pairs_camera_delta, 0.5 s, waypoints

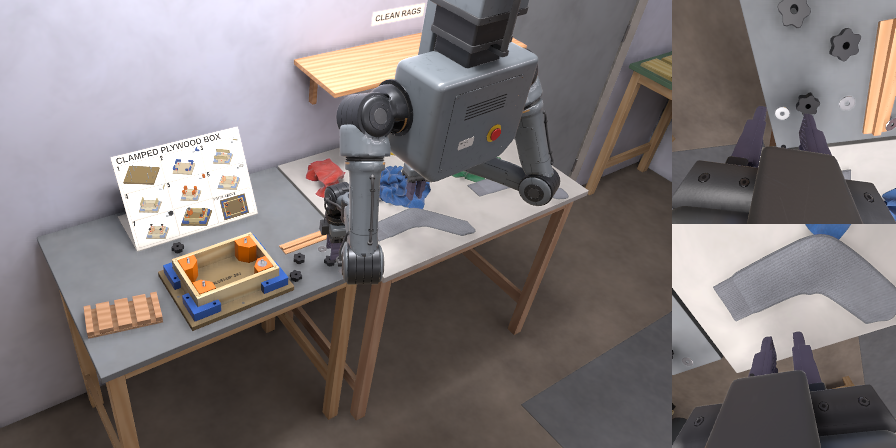R 254 -96 2099, -9 76 64, 92 -19 35, 22. L -9 80 1960, -9 76 64, -23 -64 73, 41. Base. Camera 1420, 8 -76 -64

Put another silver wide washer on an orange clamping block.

R: position x=+0 y=+0 z=+0 | L: position x=+37 y=+34 z=+46 rotation rx=-0.6 ry=+5.7 rz=+4.6 | base forward=+0 left=+0 turn_left=+0.0
